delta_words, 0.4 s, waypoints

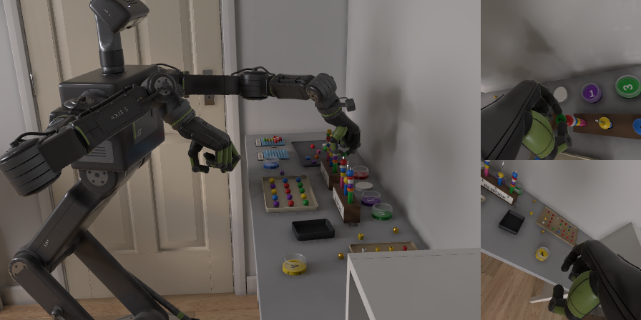R -72 421 1094, 1 100 1, 100 0 -9, 13, tips 17 27 106, 18 67 107, 7 44 74, -10 40 66, -21 39 60. L 277 517 1451, -13 99 -7, -85 -15 -51, 5, tips 18 -32 107, 18 -60 108, 7 -44 71, -10 -40 64, -21 -39 58. Base. Camera 660, -1 34 94, 100 4 0

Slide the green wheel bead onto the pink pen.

R up 1 tipaway 1 open 1t500499500i500500500m500500500r500501500l500500499 L down 10 tipright 1 close 2t500499499i500501500m500500501r500500500l500500500 B500500500
